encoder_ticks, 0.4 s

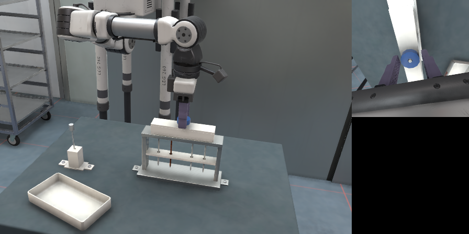R joints 1 109 -89 83 -72 93 -16, 660 383 183, 1 0 -100, 99 15 1, 43. Torso joints 578. Base. Camera 1385 561 562, -86 -24 -45, -29 96 5
2058,3284,1038,2994,1229,3107,1868,43,578,0,0,2048

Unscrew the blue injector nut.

2056,3306,1011,2991,1255,3086,2492,43,579,0,0,2048
